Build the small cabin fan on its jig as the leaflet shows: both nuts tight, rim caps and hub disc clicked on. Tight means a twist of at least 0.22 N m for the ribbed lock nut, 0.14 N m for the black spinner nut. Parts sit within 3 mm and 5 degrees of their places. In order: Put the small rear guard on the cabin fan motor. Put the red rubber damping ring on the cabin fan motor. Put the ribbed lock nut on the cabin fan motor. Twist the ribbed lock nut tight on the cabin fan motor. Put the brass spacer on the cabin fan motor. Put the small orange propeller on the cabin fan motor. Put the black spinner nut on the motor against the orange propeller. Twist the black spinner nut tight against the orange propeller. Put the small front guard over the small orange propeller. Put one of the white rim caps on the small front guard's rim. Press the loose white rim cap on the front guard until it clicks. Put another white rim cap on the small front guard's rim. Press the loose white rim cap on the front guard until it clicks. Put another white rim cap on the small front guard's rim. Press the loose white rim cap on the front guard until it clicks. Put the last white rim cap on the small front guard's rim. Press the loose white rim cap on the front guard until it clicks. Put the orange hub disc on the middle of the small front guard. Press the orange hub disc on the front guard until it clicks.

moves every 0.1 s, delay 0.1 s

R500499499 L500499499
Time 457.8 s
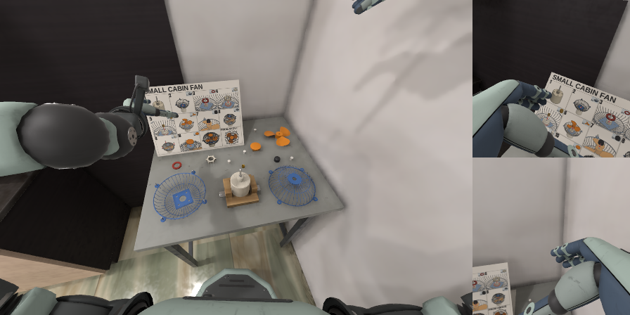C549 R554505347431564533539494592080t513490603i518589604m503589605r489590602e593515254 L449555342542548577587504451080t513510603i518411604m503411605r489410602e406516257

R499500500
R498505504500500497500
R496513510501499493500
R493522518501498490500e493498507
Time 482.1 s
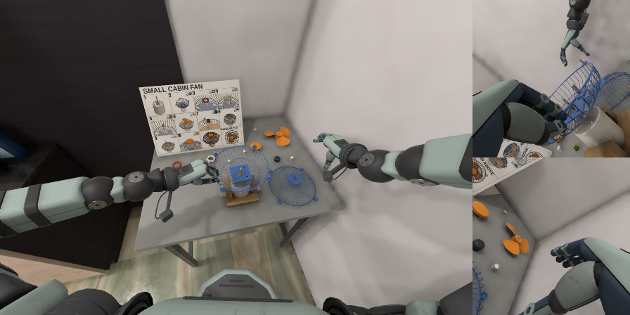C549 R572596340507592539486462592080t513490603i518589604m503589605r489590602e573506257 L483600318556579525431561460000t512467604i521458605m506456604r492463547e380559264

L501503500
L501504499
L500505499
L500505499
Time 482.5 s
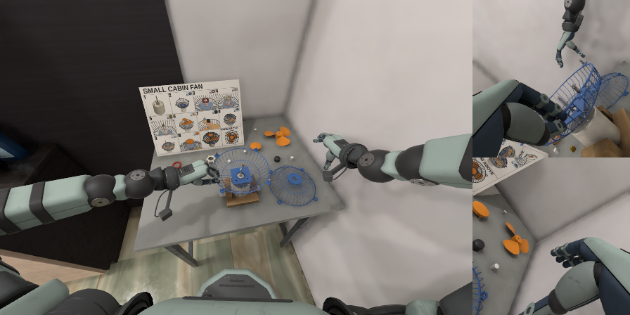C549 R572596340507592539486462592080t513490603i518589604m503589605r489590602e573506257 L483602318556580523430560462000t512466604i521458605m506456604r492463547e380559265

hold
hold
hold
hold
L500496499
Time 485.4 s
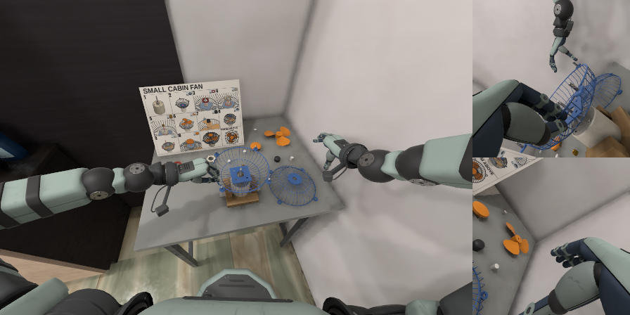C549 R572596340507592539486462592080t513490603i518589604m503589605r489590602e573506257 L483600318553582523423558471000t514467604i521458605m506457604r492463547e381557266

L501505499
L500505499
hold
hold
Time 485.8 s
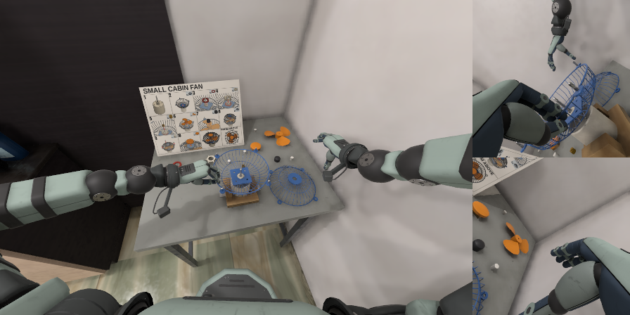C549 R572596340507592539486462592080t513490603i518589604m503590605r489590602e573506257 L483602318553582523424558471000t514467604i521458605m506457604r492463547e381557267

hold
L500501499
L501503499
L501504499
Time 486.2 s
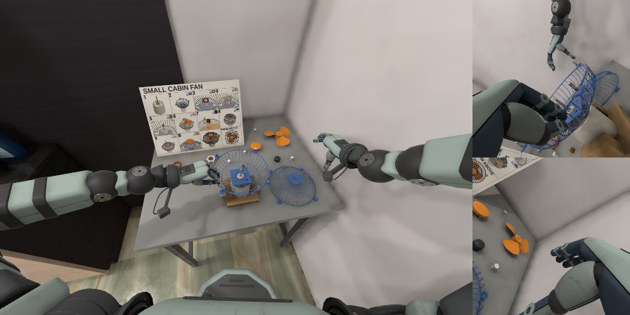C549 R572596340507592539486462592080t513490603i518589604m503589605r489590602e573506257 L483603318553582523424558471000t514467604i521458605m506457604r492463547e381558267

L500505499m498511493
L500505499
L500505499
L500505499500500500500
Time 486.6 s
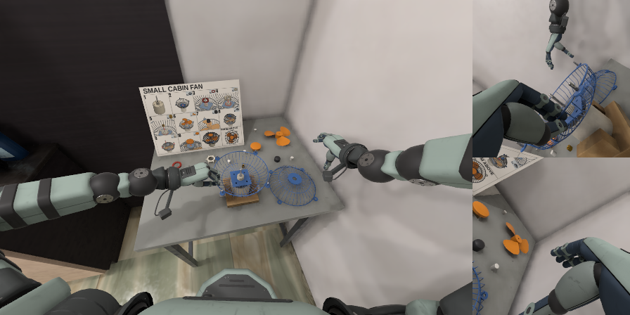C549 R572596340507592539486462592080t513490603i518589604m503590605r489590602e573506257 L483605318553582523424558471000t514467604i521458605m506457604r492463547e381558267

L500505499
L501504499
hold
L500498499
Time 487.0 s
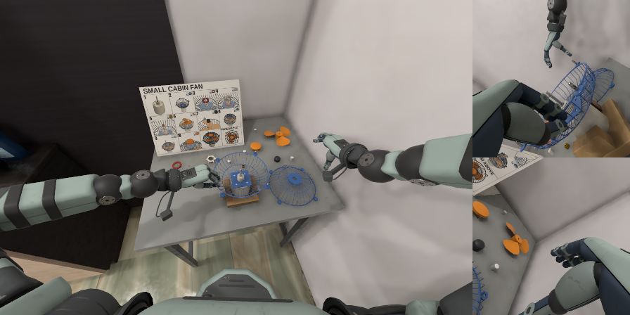C549 R572596340507592539486462592080t513490603i518589604m503589605r489590602e573506257 L483607318553582523424558471000t514467604i521458605m507457604r492463547e382559268

hold
L501499499
hold
hold
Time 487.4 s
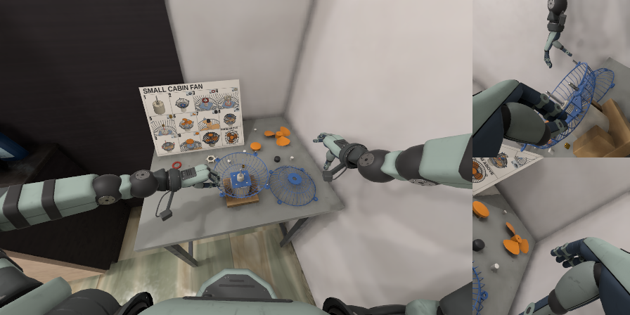C549 R572596340507592539486462592080t513490603i518589604m503589605r489590602e573506257 L483607318553582523424558471000t514467604i521458605m507457604r492463547e381559268

hold
Lt502489496i498506498m498507497
Lt500499500i500501500m500501500
Lt500501500i500499500m500499500
hold
Lt500500499i500499499m500499499
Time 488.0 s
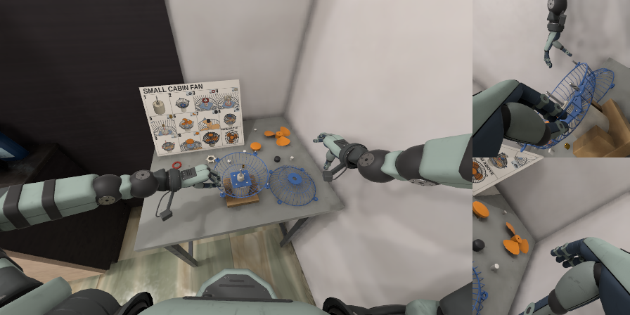C549 R572596340507592539486462592080t513490603i518589604m503589605r489590602e573506257 L483607318553582523424558471000t514469604i521456606m507456605r492463547e382559268

Lt500501499m500499499
Lt500503500i500497500m501497500
Li500497500m501497500
L500495499t500503500i500496500m501497500
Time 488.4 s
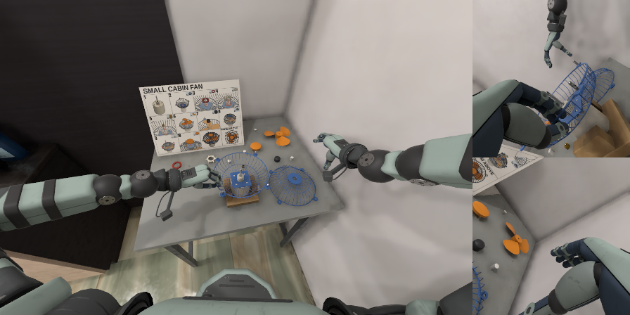C549 R572596340507592539486462592080t513490603i518589604m503589605r489590602e573506257 L483607318553582523424558471004t514470604i521454605m507453604r492463547e382559268

L501486499t500506500i499492500m499493500r500502504
L501478499t499509500i500489500m499490500r500502505
L501472499t499509501i499490500m499490501r500502506
L500475500m499493501r500501504
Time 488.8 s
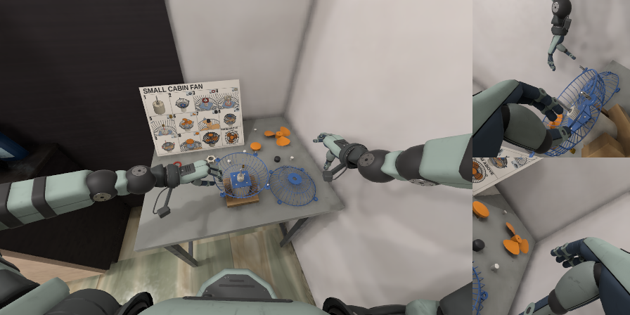C549 R572596340507592539486462592080t513490603i518589604m503589605r489590602e573506257 L483600318553582523424558471019t513477604i521445605m507445604r492465551e381557267

L500486500t500502500i499497500m499497501r500501503
Lr500500502
hold
hold
Lt500501500i500499500
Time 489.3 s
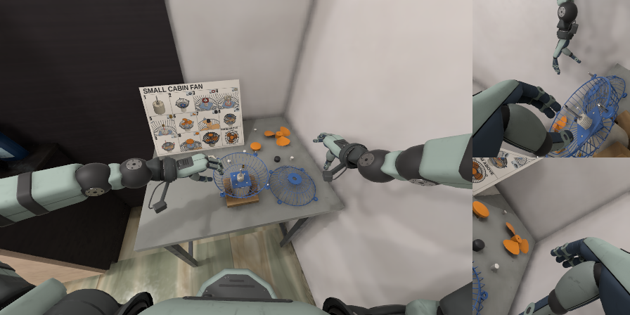C549 R572596340507592539486462592080t513490603i518589604m503589605r489590602e573506257 L483595318553582523423558471027t513481604i520441605m506440605r492466555e381555265

Lt499506502i499492502m499506497
Lt500517502i497482502m499518483
Lt500523500i496475499m499521469
Lt500523498i495479497m500515464
Lt500516497i497487497m500506477
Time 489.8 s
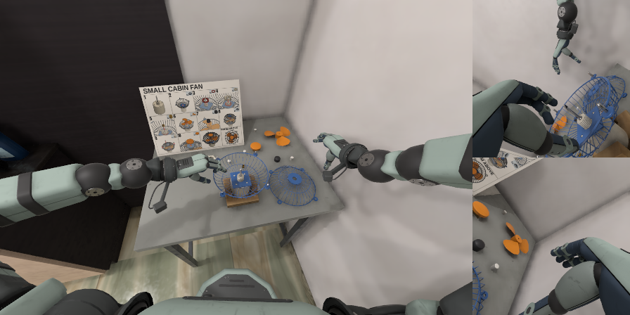C549 R572596340507592539486462592080t513490603i518589604m503589605r489590602e573506257 L483595318553582523423558471042t512495606i518424607m505457589r492466555e381555265

Li497495498m501502488
Lm500501495
hold
L496500502500498502500t500497501i499502501m500500498
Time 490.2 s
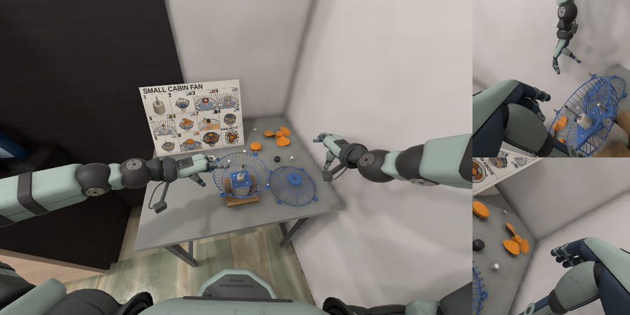C549 R572596340507592539486462592080t513490603i518589604m503589605r489590602e573506257 L483595318553582523424558471059t512511603i513414605m505464564r492466555e381555265

L488503510501495505500t500493501i499505500
L479506519501491508500t500490499i499508495
L471509526502487512500t500489494i500510491
L465511530502484514500t500489489i500504494
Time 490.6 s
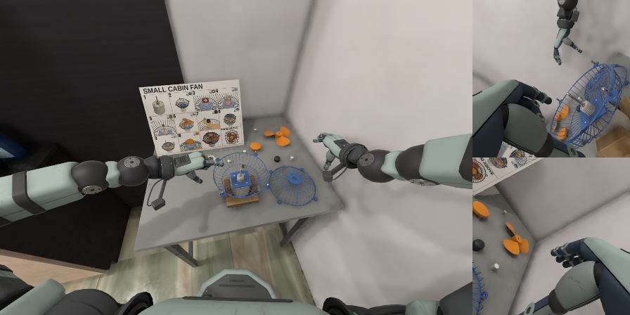C549 R572596340507592539486462592080t513490603i518589604m503589605r489590602e573506257 L478597323546585527422553466049t512504604i512420605m505464562r492466555e381554263

L463511532502483515500t500497495i500503494
L463512533502483515500t500497494i500502495
L464514533502483515500t500498499i500502499
L467516530498485512500t500493498i501506500m500500498r500500499
